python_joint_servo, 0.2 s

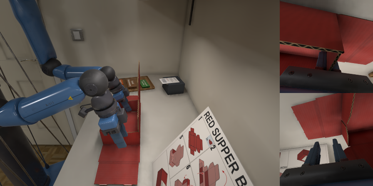R joints -8 13 100 -1 -97 4, 560 -148 117, 28 3 -96, -8 100 1, 36. L joints -10 1 95 -6 -73 16, 529 156 21, 42 3 -91, -8 100 -1, 6. Torso joints 803. Base. Camera 657 -509 518, -9 86 -51, 100 10 -1
right.servo_j([-0.147, 0.225, 1.744, -0.011, -1.689, 0.061])
right.gripper.move(0.036)
left.servo_j([-0.182, 0.018, 1.663, -0.108, -1.266, 0.275])
left.gripper.move(0.006)
torso.move(0.803)
base.move(0.000, 0.000, 0.000)

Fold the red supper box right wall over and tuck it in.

right.servo_j([-0.027, 0.224, 1.706, 0.009, -1.691, -0.053])
right.gripper.move(0.065)
left.servo_j([-0.181, 0.005, 1.648, -0.115, -1.226, 0.280])
left.gripper.move(0.000)
